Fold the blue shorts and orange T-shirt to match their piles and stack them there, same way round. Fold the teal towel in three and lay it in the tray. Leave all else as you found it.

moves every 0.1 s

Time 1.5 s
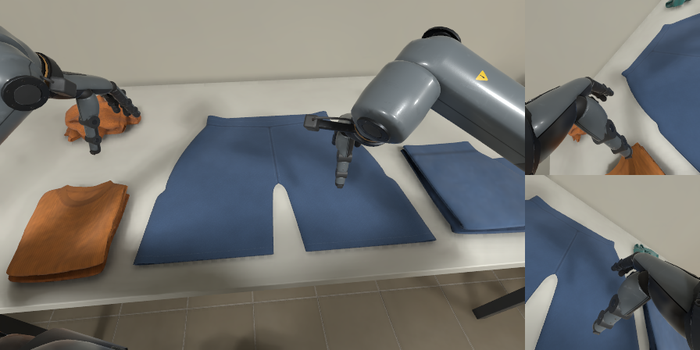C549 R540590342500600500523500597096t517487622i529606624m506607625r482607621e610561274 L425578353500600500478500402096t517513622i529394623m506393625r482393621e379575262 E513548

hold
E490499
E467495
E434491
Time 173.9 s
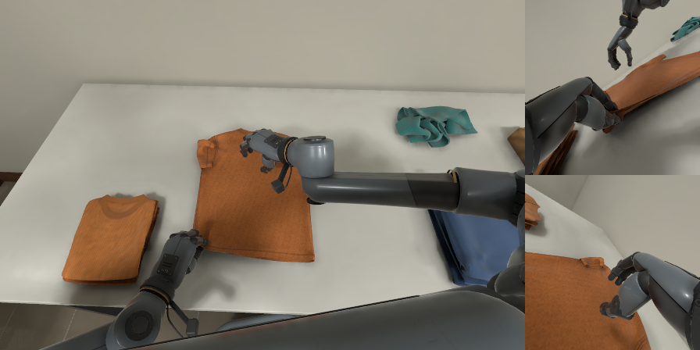C557 R494636357480595522432470567047t517515623i526578625m506579625r485579621e601577295 L463652302519584551483554418000t516460624i524447625m506449625r487452621e380583220 E491556

R475494520495493495500t500499500i500501500
R476494519495493495500t500499500i500501500m500501500
R476494517495493496500t500499500
R480495514496495497500e475479523
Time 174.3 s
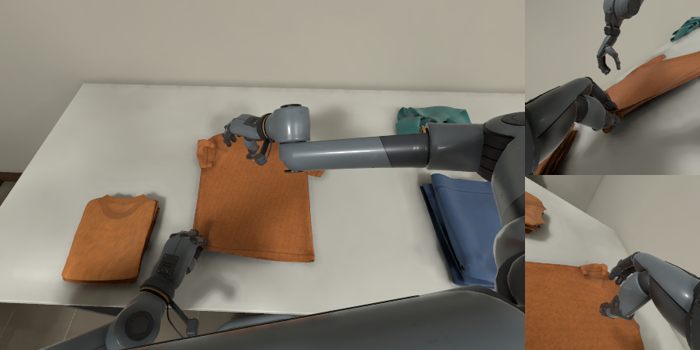C557 R484634365485598513423480561049t517514623i527580625m506580625r484580621e589567310 L463652302519584551483554418000t516460624i524447625m506449625r487452621e380583220 E491556

R489497508498498498500e487486512
hold
R501500499500500500500
R501500499
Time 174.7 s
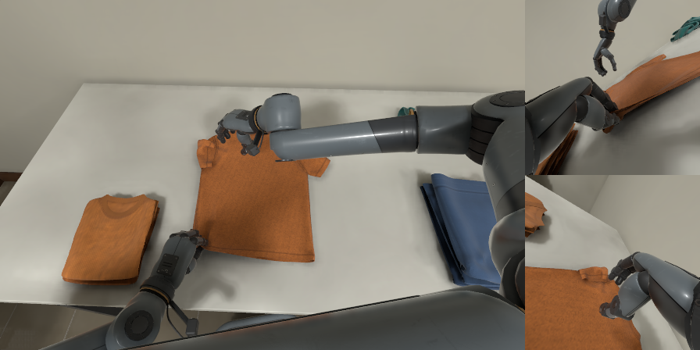C557 R481633367486599511422483560049t517514623i527580625m506580625r484580621e586564313 L463652302519584551483554418000t516460624i524447625m506449625r487452621e381583220 E491556

hold
hold
R493500504500505500500 L500500500
R487501508499510499500
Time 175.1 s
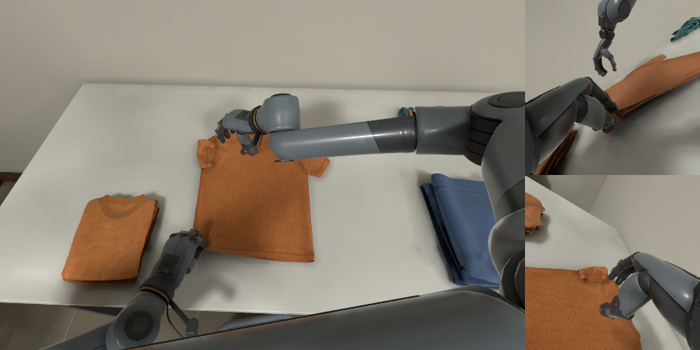C557 R481633368487599511422483560049t517514623i527580625m506580625r484580621e584565313 L463652302519584551483554418000t516460624i524447625m506449625r487452621e380583220 E491556

R484502510498512498500
R483503510498513499500
R483503510499513499500
R484503509499514498500
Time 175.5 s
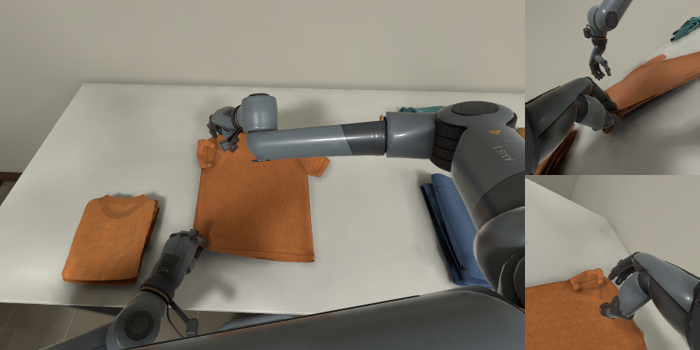C557 R473634372491599510436486576049t517514623i527580625m506580625r484580621e575570315 L463652302519584551483554418000t516460624i524447625m506449625r487452621e381583220 E491556

R484503510498515498500
R484504510498515499500
R485505510498515499500
R486506509498516498500m500499500r500499500e470504502
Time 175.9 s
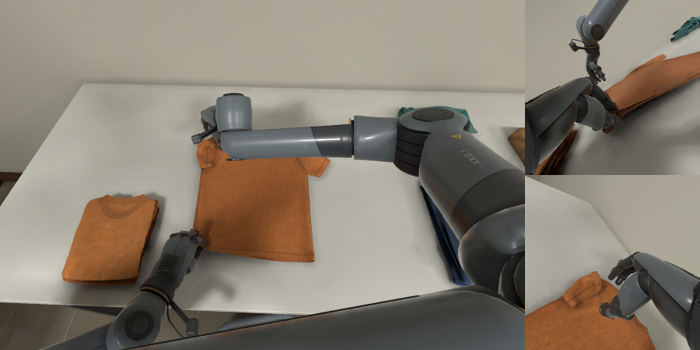C557 R466636377495600508455491589049t517514623i527580625m506580625r484580621e563575317 L463652302519584551483554418000t516460624i524447625m506449625r487452621e381583220 E491556

R486506509498516498500
R487505509498516499500t500502500i500498500m500498500r500498500
R487506508498516499500t500506500i500497500m500499500
R488507508498516499500t500502500i500498500m500498500r500498500
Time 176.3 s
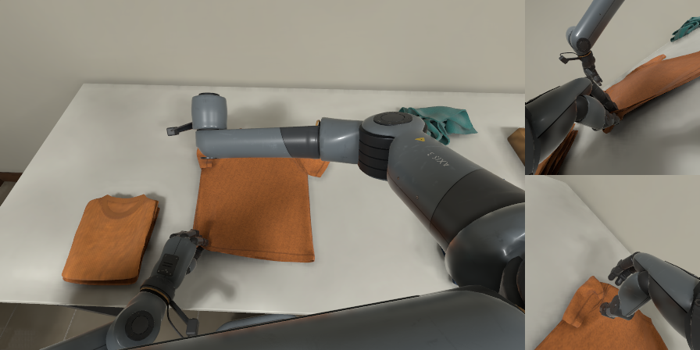C557 R460639381499600505479495598046t517516623i526578625m506578625r485578621e548576317 L463652302519584551483554418000t516460624i524447625m506449625r487452621e381583220 E491556

R489507508498516500500t500505500i500497500m500498500r500498500
R491507507498515500500t501512498i499493499m500495499r500497500
R494509504498514499500t500502500i500499500m500499500
R496511502498512499500t500497500i500501500m500499500
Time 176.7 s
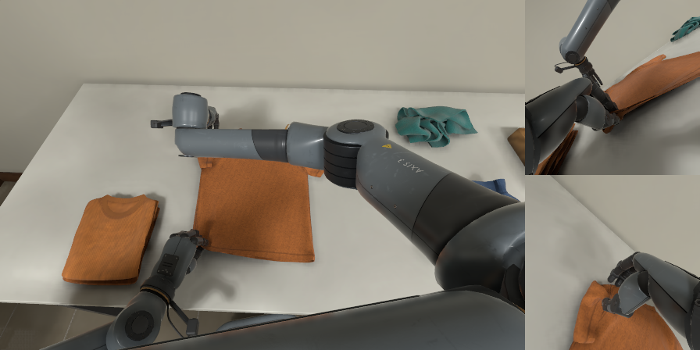C557 R457642383500600501499499600033t517524623i526573624m506575624r485576621e534578314 L463652302519584551483554418000t516460624i524447625m506449625r487452621e381583220 E491556

R498513501499507500500
R500515501
R501518500
R500518500
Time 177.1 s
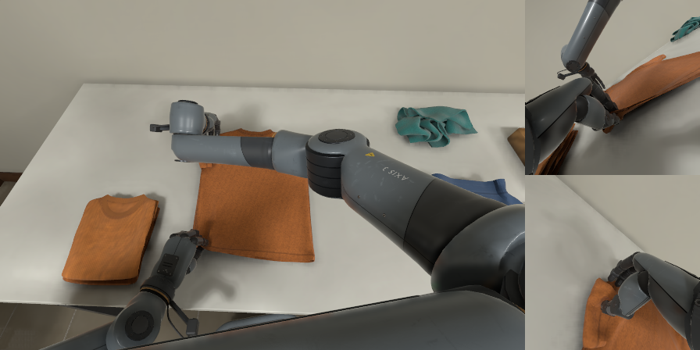C557 R456648384500600500508500600040t517519623i526575624m506575624r485575621e529580310 L463652302519584551483554418000t516460624i524447625m506449625r487452621e381583220 E491556

R500511500
hold
hold
hold
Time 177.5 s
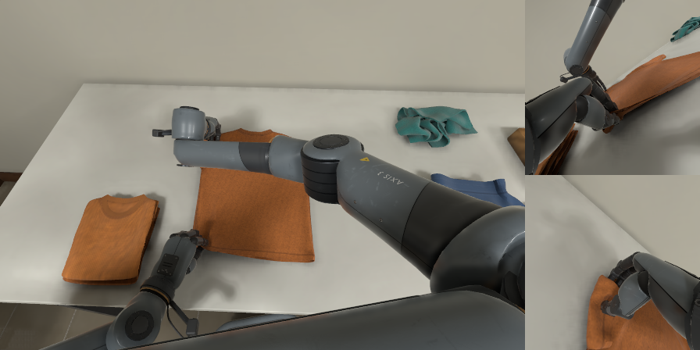C557 R456652384500600500508500600040t517519623i526575624m506575624r485575621e527581309 L463652302519584551483554418000t516460624i524447625m506449625r487452621e381583220 E491556

Rt500502500i500498500m500498500r500497500
Rt500506500i500497500m500499500r500495500
R500500500t501519496i499490498m500495499r500495500
Rt503530491i499483496m500491498r500496500
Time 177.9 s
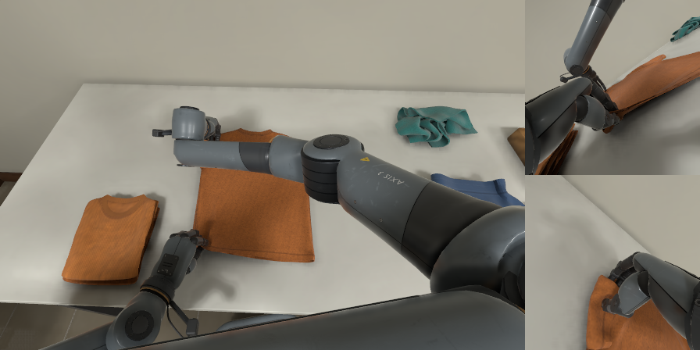C557 R456652384500600500508500600029t517526622i526571624m506573624r485571621e527581309 L463652302519584551483554418000t516460624i524447625m506449625r487452621e381583220 E491556

Rt503528490i499483495m500490497r500496500
Rt502515495i499490498m500492499r500495500
Rt500504500i500495500r501494500
Rt500500501i500496500r500495500
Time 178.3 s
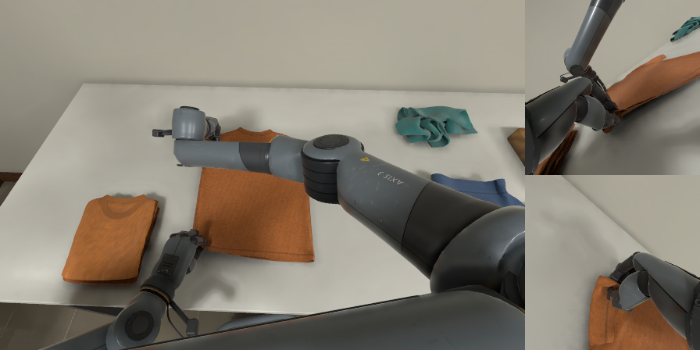C557 R456652384500600500508500600000t519545618i525560622m506562622r486565621e527581309 L463652302519584551483554418000t516460624i524447625m506449625r487452621e381583220 E491556

Rt500500501m500498500r500495500
Rt500498502i500497500m500498501r500496500
Rt500499501i500497500r500497500
Rt501508497i499492498m500496499r500497500
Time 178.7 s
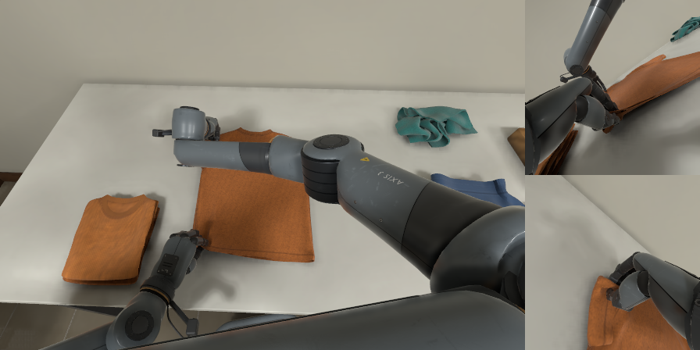C557 R456652384500600500508500600000t518543620i525559623m506561623r486560621e527581309 L463652302519584551483554418000t516460624i524447625m506449625r487452621e381583220 E491556

Rt501513495i499490497m500494498r500497500
Rt502519492i499487495m500493498
Rt503520491i499486495m500493498r500498500
Rt503521489i499484493m500492497r500498500
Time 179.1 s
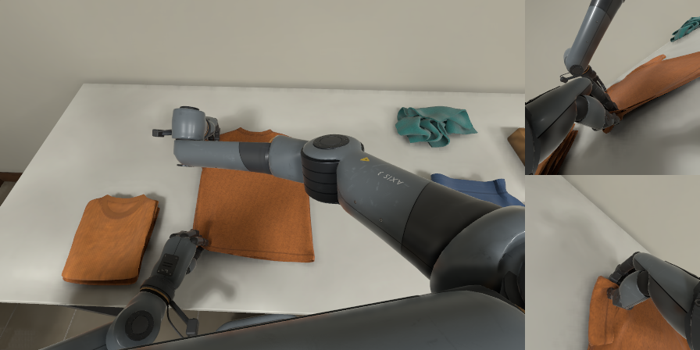C557 R456652384500600500508500600000t517545620i525558624m506558623r487556621e527581309 L463652302519584551483554418000t516460624i524447625m506449625r487452621e381583220 E491556

Ri499483493r500498500
Rt504521489i499482493m500491497r500498500
Rt504521489
Rt504522489r500498500
Rt504523488i499482492m500491496
hold
Rm500490496
Rr500499500
hold
Ri498481492
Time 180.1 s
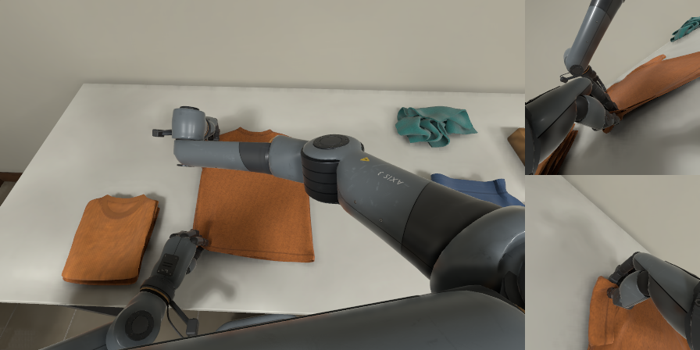C557 R456652384500600500508500600000t517545620i524558624m506557624r487552621e527581309 L463652302519584551483554418000t516460624i524447625m506449625r487452621e381583220 E491556

R501499500 L500499500500501501500
R502496500500501500500 L501498500501504504500
R504494500t504524488 L502497499503506507500
R505493499500501500500e510496506 L502497499504507507500
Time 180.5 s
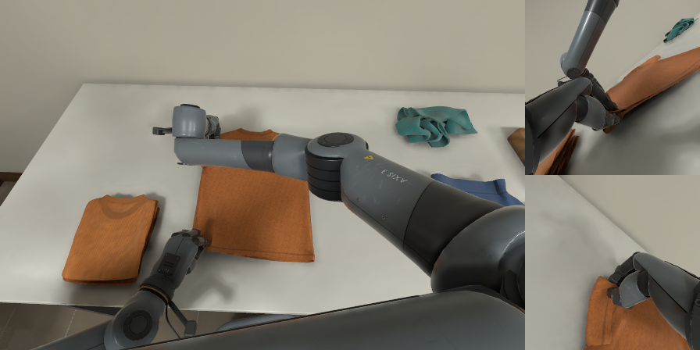C557 R457651384500600500509500600000t517545620i524557624m506557625r487552621e529581310 L464651302516583553474555421000t516460624i524447625m506449625r487452621e380582221 E491556

R505492499m500490495r500499500 L502497499503507507500
R505492500500501500500t504524487i498480491m500489495 L502497499503508508500
R505492499 L502497499504508509500
R506493499500501500500 L502497499504508509500
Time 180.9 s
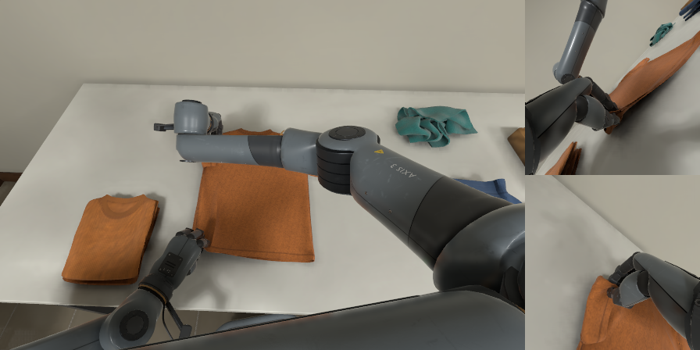C557 R459647383500600500510500599000t517546621i524557625m506557625r487551621e533579312 L464650302512582556458555428000t516459624i524447625m506449625r487452621e379580222 E491556

R507493499 L503497499504508508500
R507493499500501500500 L503497499504509508500
R507493499 L502497500504509509500
R507493500500501500500 L502498500504509509500
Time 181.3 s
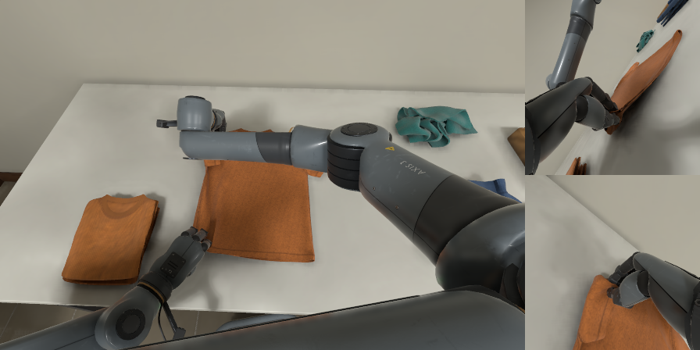C557 R462644383500600500512500599000t517545621i524557625m506557625r487551621e538579314 L465649302509580560442553438000t516459624i524447625m506449625r487452621e377578224 E491556

R507494499 L503498500503509509500
R508494499499501500500 L503498499502510509500
R508494499499501500500 L503499499502511509500
R509494499500501500500 L502499500501512509500
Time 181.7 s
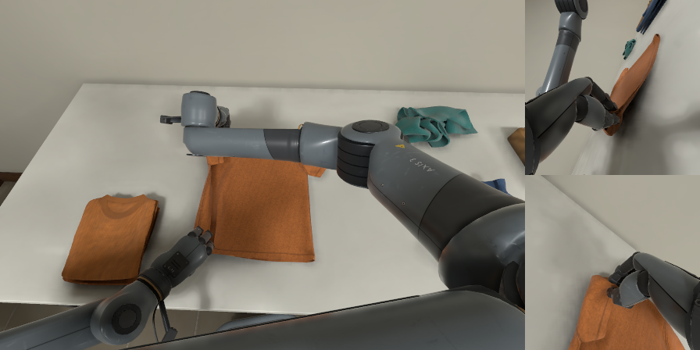C557 R465642383500600500513500599000t517545621i524557625m506557625r487551621e542579315 L466648302507579561428547448000t515459624i524447625m506449625r487452621e376576226 E491556

R509494498500501500500 L502498500501512509500
R510494499500501500500 L503499500501512508500
R510494499500501500500 L503499500501512509500
R511494499500502499500 L503499500501512509500
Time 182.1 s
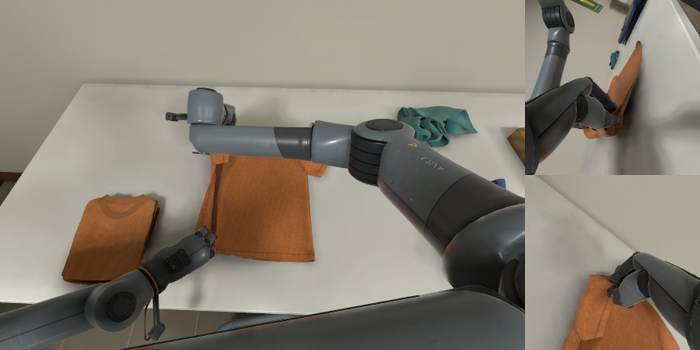C557 R470639382500600500515500599000t517545621i524557625m506557625r487551621e547578316 L467648302507579561413535466000t515459624i524448625m506449625r487452621e375572229 E491556

R511495498 L503499499500512509500
R512496499500501500500e513497502 L503499499501512509500
R511496499e513497502 L503499500501512509500
R511497499500501500500e511498501 L503499500501512509500t507464481
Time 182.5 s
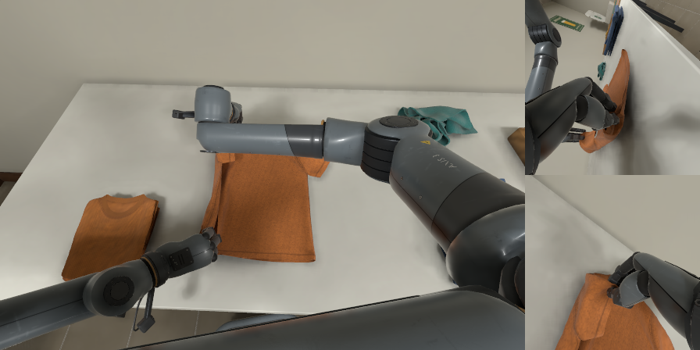C557 R475637382500600500516500599000t517545621i524557625m506557625r487551621e552578316 L468647302507579561404522483000t515459624i524448625m506448625r487452621e374570233 E491556

R512499498500502500500 L504499500501512510500
R512500498 L504500500502512510500
R512501499499501500500 L503501500502512510500
R512502499499501500500 L503500500502511510500
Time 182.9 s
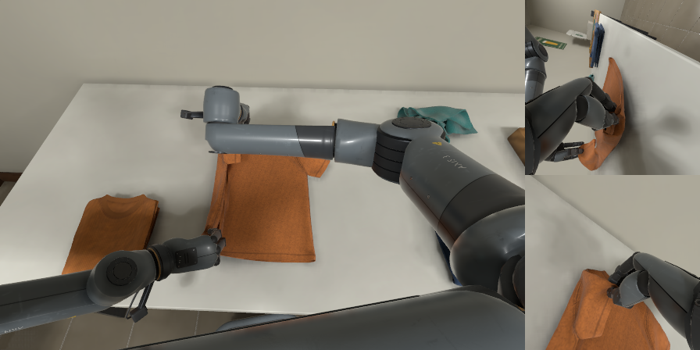C557 R480637381500600500519500598000t517545621i524557625m506557625r487551621e557578316 L470647302507578562400507502000t515459624i524448625m506448626r487452621e374565243 E491556

R513503500500502500500 L503500500503511510500
R512503499 L504501499503511510500
R512503499500501500500 L504501499502511510500
R512504499500501500500 L504501500502511510500
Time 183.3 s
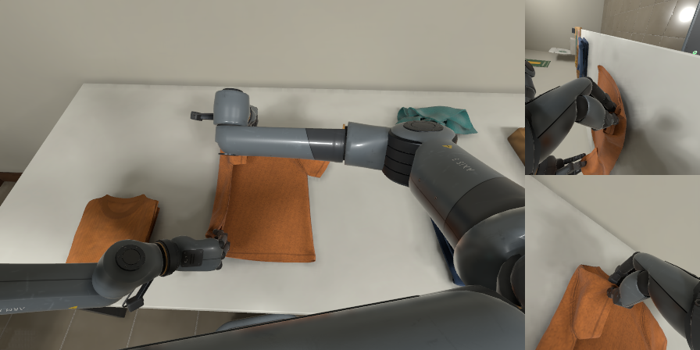C557 R485638381500600500520500598000t517545621i524557625m506557625r487551621e561579315 L471648302506576564402494516000t515459624i524448625m506448626r487452621e375558256 E491556

R512505499500501500500 L504501500502511509500
R512506499 L503501499502511509500
R511505499500501500500 L503501499502511510500
R510505499 L504501499502511510500
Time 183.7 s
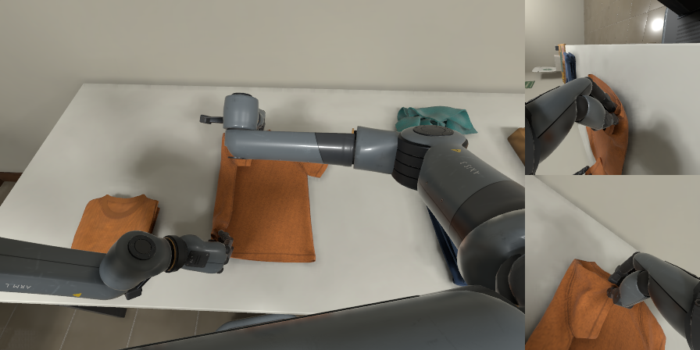C557 R491641380500600500522500598000t517545621i524557625m506557625r487551621e566580314 L473648302506575566409477534000t514458624i524449625m506448626r487452621e380551269 E491556

R510505499500502500500 L504501499502511509500
R509505499 L504501499501510509500
R509505499500501500500e506498500 L503501499501509510500
R509506499500501500500 L503501499502509510500
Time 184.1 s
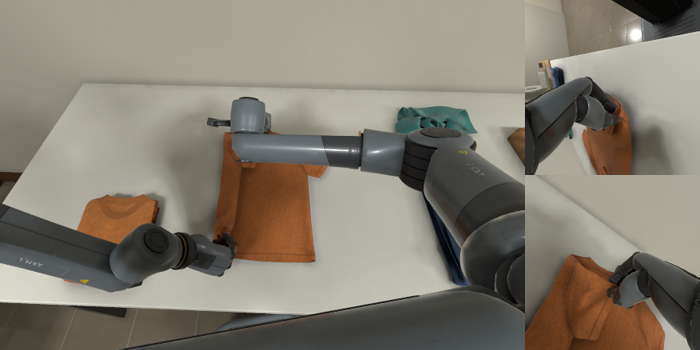C557 R495643380500600500524500597000t517545621i524557625m506557625r487551621e569580313 L474649301505573568420463546000t514458624i524449625m506448626r487452621e389543281 E491556

R508506499500501500500 L503502499502509510500e529480529
R507506499500501500500 L503502499501509510500
R507507500500501500500 L503502500501508509500
R507507500500502500500 L503502499501508509500
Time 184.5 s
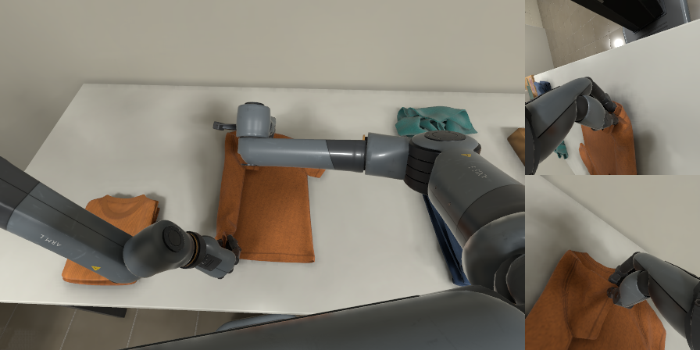C557 R498647380500600500526500597000t517545621i524557625m506557625r487551621e570581312 L475650301504572569432451555000t514458624i524449625m506447626r487452621e401535292 E491556

R506506499 L502502499501508509500
R506506499 L502502499501508508500e523491512
R506507499500501500500 L502502499501508508500e518497508
R505507499 L502502499502507508500
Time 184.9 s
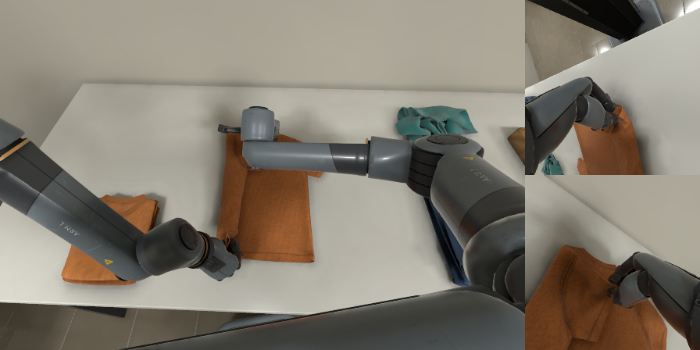C557 R500649379500600500527500596000t517545621i524557625m506557625r487551621e572582311 L475650301503571570445443561000t514458624i524449625m506447626r487452621e411531298 E491556

R504506499 L502502499502506507500e518497508
L501501499500504504500
hold
L500500500500500500500
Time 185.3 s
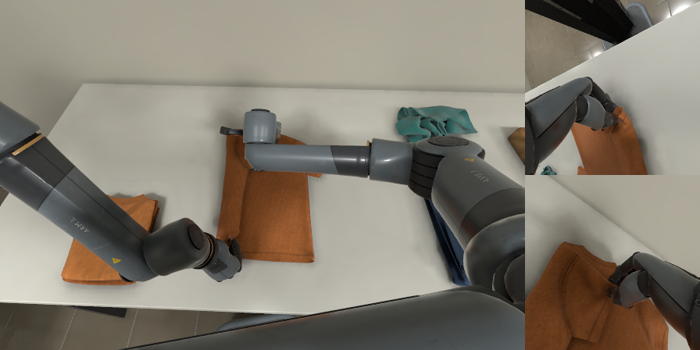C557 R502650379500600500527500596000t517545621i524557625m506557625r487551621e572583310 L476651301503571571453439563000t513458624i524449625m506447626r487452621e416529300 E491556

L500500500
hold
hold
R500501500 L501500498
R500501499 L503500496
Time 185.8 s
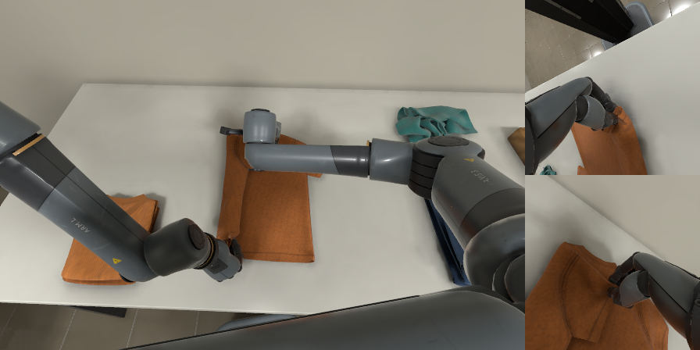C557 R502650379500600500527500596000t517545621i524557625m506557625r487551621e572583310 L476651301503570571452438563000t513458624i524449625m506447626r487452621e416530300 E491556

R501502499 L504501495
R501502499 L504501495
R501502499 L504501495
R501502498 L504501496
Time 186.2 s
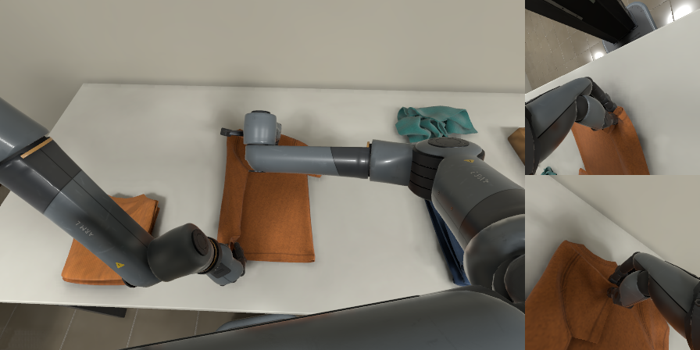C557 R502651379500600500527500596000t517545621i524557625m506557625r487551621e572583310 L478651299502570571452439563000t513458624i524449625m506447626r487452621e418531301 E491556

Rt504520490i499483493m500491496r500501500 L502501497t507470485i499516492m500512494r500499500
R500499500t502507498i499491497m500495498r500503500 L501500498t505483493i499509496m500507496r500498500
Rt500491502i500501499m500503499r499508500 L501499498t504501499i500496499m500497498r499492500
R500498500t500491503i500499500m500501500r500505500 L501498497t503505500i501493501m500498499
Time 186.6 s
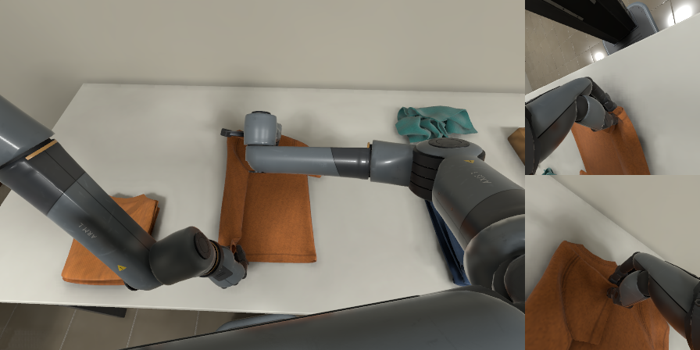C557 R502651379500600500527500596000t517544621i524558625m506557625r487555621e573583310 L479651298503571571452439563000t513459623i524448625m506445626r487449621e418532301 E491556

Rt500484503i501506500m500506500r499508500 L502498496t504505500i501494500m500497498r499493500
Rt500493501i500503500m500502500r500503500 L502498496t503505500i500496500r500497500
R500499500t500493500i501507500m500506500r499507500 L502498496t501506500i500495500m500494500r499494500
R500498500t500500499i500501500m500501500r500501500 L502498496t500504500i500497500m500496501r500497500
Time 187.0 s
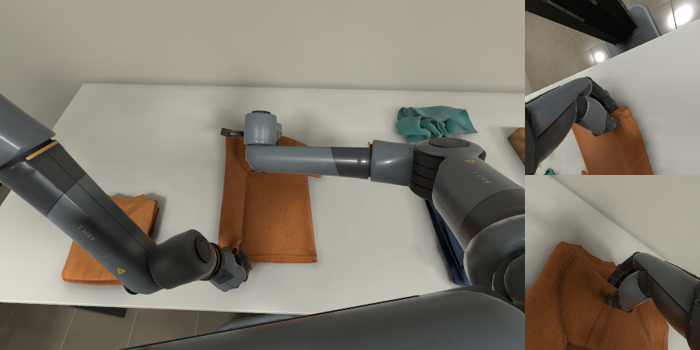C557 R502651378500600500527500596013t517532624i525561624m506561624r486561621e573583310 L479651297503570571452438563006t518464623i525442625m506443624r487443621e419531302 E491556

Rt500495500i500505500m500505500r499506500 L503498496t499506500i500495500m500494501r499493500
R500499500t500499500i500501500m500501500r500501500 L503498496t499502500i500497500m500498500r500497500
R501495500t500494500i501506500m500506500r499506500 L503496494t500506500i501494500m500494500r499494500
R502490500t500495500m500505500r500505500 L505492492t500506500i501494500m500494500r499494500
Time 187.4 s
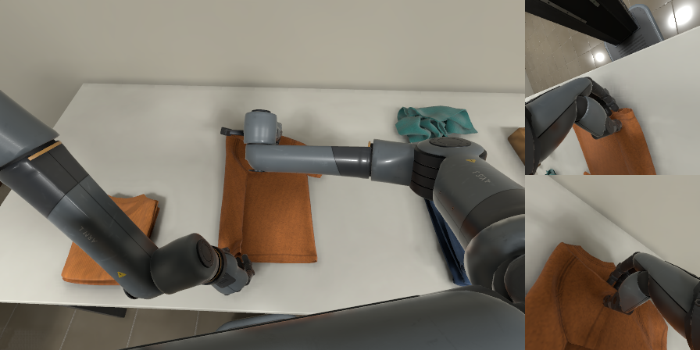C557 R502650378500600500527500596020t517529623i525565624m506565624r486565621e573583310 L480650295503570571452439563016t517470623i525436625m506437625r486436621e420531302 E491556

R502488499 L506490491
R502487499i500502500m500502500 L506490491m500497500
R502487500t500499500 L507490490
R502488500 L507490491
